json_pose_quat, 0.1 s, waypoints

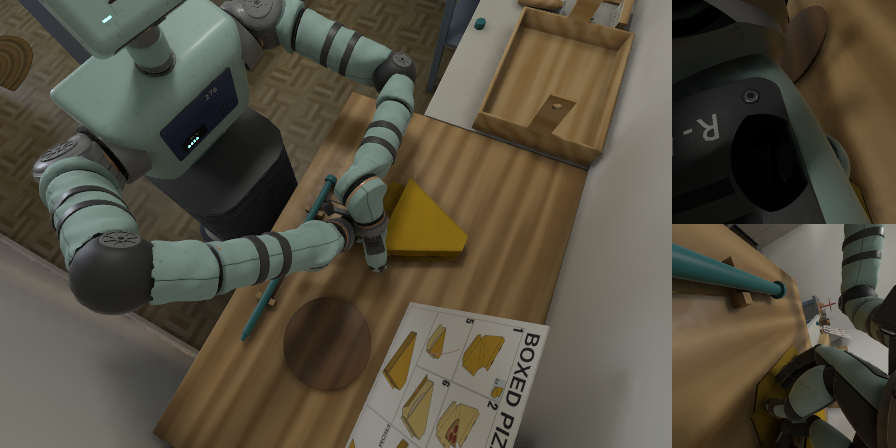R 516 35 836, 39 20 -90, -33 94 6, 22, tips 12 22 105, 18 57 105, 4 56 105. L 572 5 827, 7 26 -96, -69 71 14, 0, tips 13 -28 90, 17 -39 91, 5 -38 53. Base. Camera 661 -183 1548, -27 25 -93, 80 59 -8
{"right": {"position": [0.516, 0.035, 0.836], "rotation": [0.212, -0.159, 0.962, 0.068], "gripper": 0.022, "thumb": [0.012, 0.022, 0.105], "index": [0.018, 0.057, 0.105], "middle": [0.004, 0.056, 0.105]}, "left": {"position": [0.572, 0.005, 0.827], "rotation": [0.083, -0.367, 0.920, 0.109], "gripper": 0.000, "thumb": [0.013, -0.028, 0.090], "index": [0.017, -0.039, 0.091], "middle": [0.005, -0.038, 0.053]}, "base": [0.000, 0.000, 0.000]}

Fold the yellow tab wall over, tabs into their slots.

{"right": {"position": [0.518, 0.035, 0.825], "rotation": [0.215, -0.158, 0.961, 0.070], "gripper": 0.023, "thumb": [0.017, 0.020, 0.106], "index": [0.019, 0.055, 0.105]}, "left": {"position": [0.573, 0.005, 0.821], "rotation": [0.082, -0.368, 0.920, 0.110], "gripper": 0.001, "thumb": [0.017, -0.043, 0.083], "index": [0.019, -0.030, 0.083], "middle": [0.005, -0.038, 0.054]}}
